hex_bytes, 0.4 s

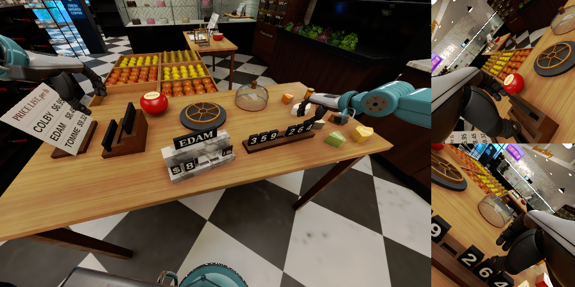R 340 336 451, -8 96 26, -31 -27 91, 22, tips 15 28 124, 21 65 126, 4 65 125. L -314 194 333, -2 98 20, -8 20 -98, 54, tips 15 -12 124, 21 -81 126, 4 -82 125. Base. Camera 448, 0 73 68, 100 0 0

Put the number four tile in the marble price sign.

57A8068A58037FF835C468008008008008008008008008008008008008008008006F2800800800800800800800800800800800800
